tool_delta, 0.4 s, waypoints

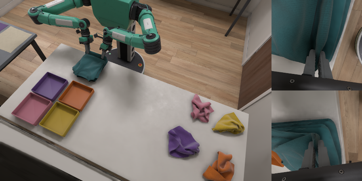R -340 979 917, 3 89 -46, 46 40 79, 7. L -218 978 868, -32 90 -31, 31 40 86, 7. Base. Camera 1049, 3 86 50, 100 -4 0

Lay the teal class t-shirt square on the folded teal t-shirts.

R501510496495500500523 L500509496495500500523 B500500500
